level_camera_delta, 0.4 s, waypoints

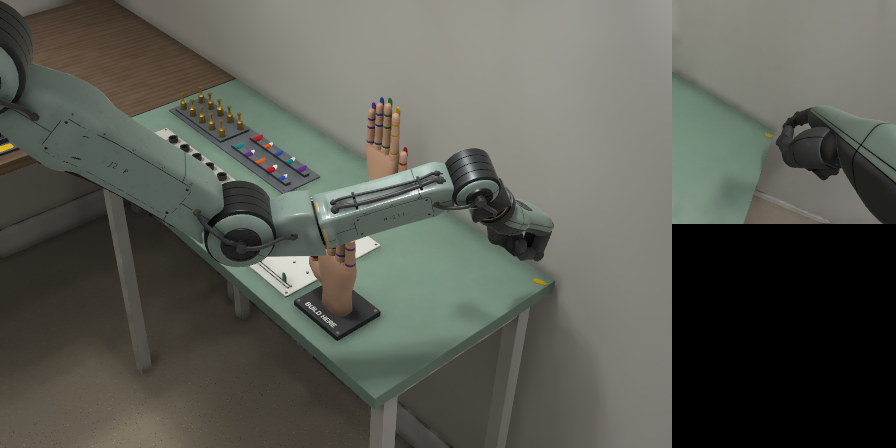R 290 958 1155, 0 100 0, 84 0 54, 0, tips 41 93 113, 37 132 145, 7 48 77, -13 45 71. Base. Camera 1066, 0 60 80, 100 0 0

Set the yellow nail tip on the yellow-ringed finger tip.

R500539500t501500500i500500500m500500500r500499500 B500500500
